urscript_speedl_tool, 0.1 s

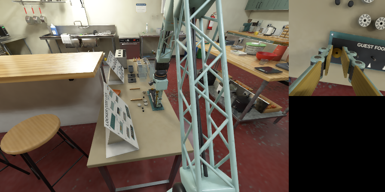R 114 622 755, 0 100 -1, -17 1 98, 24. Base. Head -31 36. Camera 680, 0 59 81, 100 0 0

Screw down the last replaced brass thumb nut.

speedl(in_tool([0.000, -0.008, -0.010, 0.00, 0.01, 1.56]), a=5)
rq_move(255)
set_base([0.000, 0.000, 0.00])
set_head([0.00, 0.00])
